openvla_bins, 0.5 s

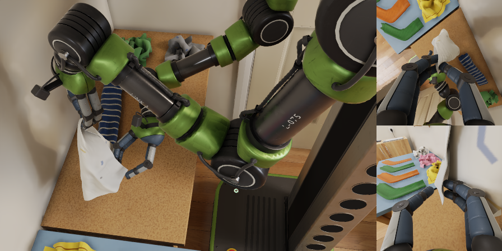R -160 109 907, -51 84 -18, -83 -44 34, 18, tips 0 -19 145, 12 16 147, -12 16 146. L -212 -15 760, 2 72 69, -68 -49 54, 0, tips 0 4 146, 12 -6 147, -12 -5 147. Base. Camera 1697, -3 -57 -82

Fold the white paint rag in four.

124 126 129 127 120 116 5 128 133 128 128 122 128 128 122 128 128 128 128 128 128 128 0 128 128 128 128 128 128 128 128 128 128 128 128
